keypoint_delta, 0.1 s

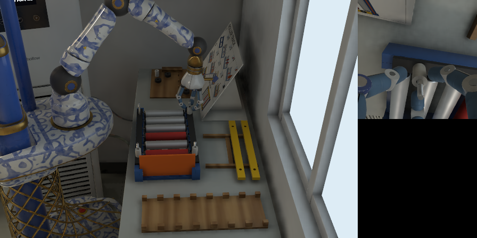R 49 975 1508, -9 100 -3, -29 -6 -96, 31, tips 0 -23 147, 20 12 146, -20 12 147. Base. Camera 1071, 0 57 82, 100 0 0

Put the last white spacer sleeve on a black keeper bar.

R493462516499500497503501505t500501500i501501500m500500500 B500500500
